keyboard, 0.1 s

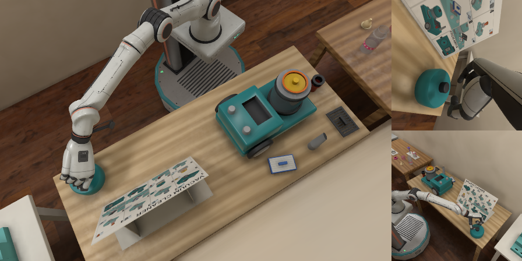R -514 1026 189, -61 77 -18, 29 1 -96, 28, tips 23 32 155, 23 101 157, 9 62 105, -14 57 93, -30 55 84. Base. Camera 1133, -4 94 34, 100 4 0

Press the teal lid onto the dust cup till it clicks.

> a1 f6
